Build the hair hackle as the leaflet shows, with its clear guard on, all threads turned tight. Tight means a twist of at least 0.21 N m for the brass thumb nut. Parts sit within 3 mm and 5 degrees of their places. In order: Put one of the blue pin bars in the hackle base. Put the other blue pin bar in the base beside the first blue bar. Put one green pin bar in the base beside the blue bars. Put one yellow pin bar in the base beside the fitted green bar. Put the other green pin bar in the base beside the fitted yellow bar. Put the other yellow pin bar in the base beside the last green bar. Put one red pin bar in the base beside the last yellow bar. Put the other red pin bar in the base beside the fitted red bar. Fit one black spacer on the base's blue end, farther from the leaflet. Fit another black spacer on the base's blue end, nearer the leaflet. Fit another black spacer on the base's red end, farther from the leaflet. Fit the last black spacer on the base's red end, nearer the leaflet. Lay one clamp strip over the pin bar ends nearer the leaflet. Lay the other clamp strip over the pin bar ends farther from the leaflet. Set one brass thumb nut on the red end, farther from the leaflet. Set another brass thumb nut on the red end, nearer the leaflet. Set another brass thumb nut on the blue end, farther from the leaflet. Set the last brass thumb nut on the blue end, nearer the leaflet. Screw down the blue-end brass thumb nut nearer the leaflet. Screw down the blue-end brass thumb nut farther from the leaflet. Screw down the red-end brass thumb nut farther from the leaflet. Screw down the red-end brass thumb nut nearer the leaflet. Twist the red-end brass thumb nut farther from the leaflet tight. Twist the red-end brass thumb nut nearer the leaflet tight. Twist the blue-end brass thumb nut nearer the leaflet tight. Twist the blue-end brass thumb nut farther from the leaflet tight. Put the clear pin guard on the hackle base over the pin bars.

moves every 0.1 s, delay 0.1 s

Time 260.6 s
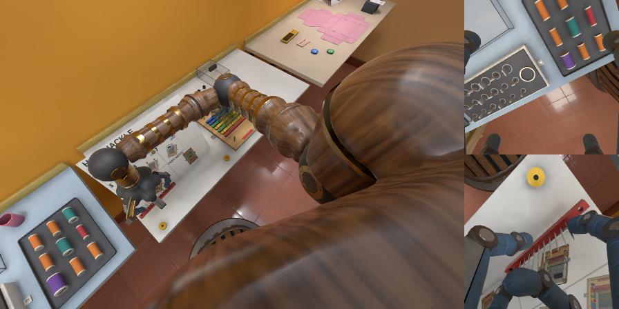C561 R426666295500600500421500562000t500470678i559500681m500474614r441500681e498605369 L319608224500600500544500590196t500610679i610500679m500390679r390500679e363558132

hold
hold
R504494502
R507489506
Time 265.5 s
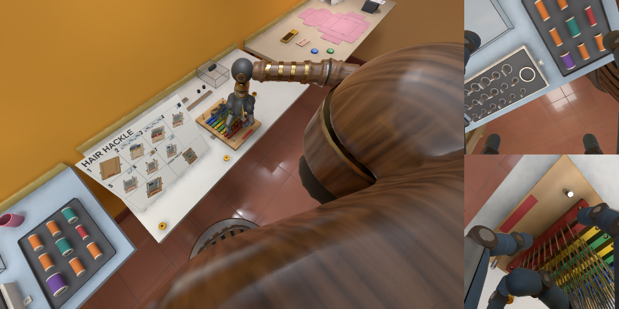C561 R510672391501600500424500566000t500470678i574500681m500474614r426500681e609589363 L318607224500600500544500590196t500610679i610500679m500390679r390500679e362558132

Ri496500499r504500499
Ri498500499r502500499
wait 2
R501494499
R501488499
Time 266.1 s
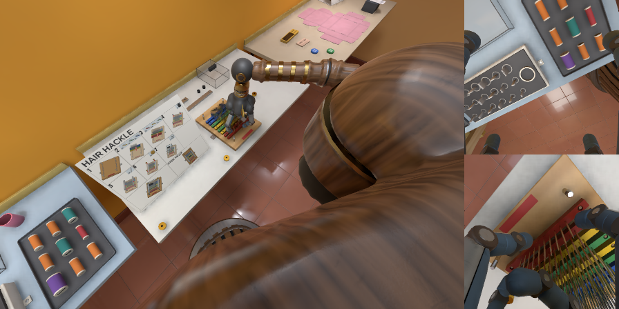C561 R510672391501600500424500566000t500470679i570500679m500474614r430500679e609589363 L318607224500600500544500590196t500610679i610500679m500390679r390500679e362558132

R501481500
R501477500e500485504
R501480499
R501487499
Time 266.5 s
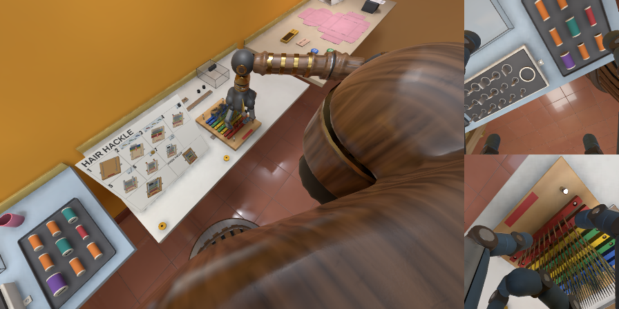C561 R510663391501600500424500566000t500470679i570500679m500474614r430500679e610584364 L318607224500600500544500590196t500610679i610500679m500390679r390500679e362558132

R501493500
hold
hold
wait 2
Rt500487500i490500501r511500501
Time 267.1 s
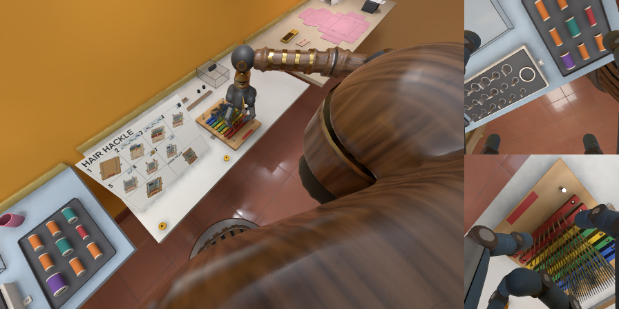C561 R510661391501600500424500566000t500470679i570500679m500474614r430500679e610582364 L318608224500600500544500590196t500610679i610500679m500390679r390500679e362558132

Rt500477505i494500503r506500503
Rt500475506i494500503r506500503
Rt500475504i493500503r507500503
Rt500474501i491500501r509500501
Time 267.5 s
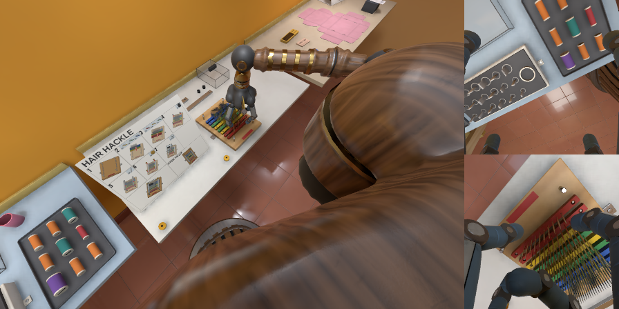C561 R510661391501600500424500566005t500450683i564500681m500474614r436500682e610582364 L318608224500600500544500590196t500610679i610500679m500390679r390500679e362558132

Rt500474500i489500501r511500501
Rt500474498i488500500r512500500
Rt500474496i488500499r512500499
Rt500474494i488500499r512500499
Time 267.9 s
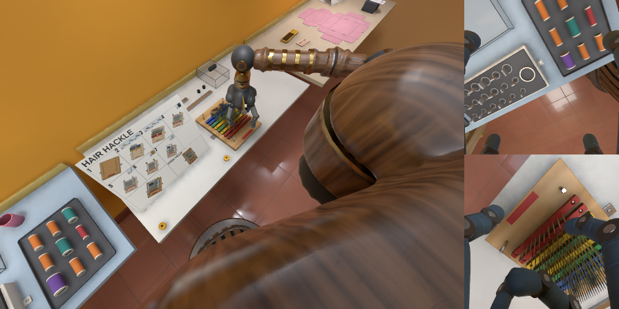C561 R510661391501600500424500566037t500418684i553500683m500474614r447500683e610582364 L318608224500600500544500590196t500610679i610500679m500390679r390500679e362558132

Rt500474492i488500498r512500498
Rt500475490i488500498r512500498
Rt500476488i488500498r512500498
R501499500t500478488i489500498r511500498
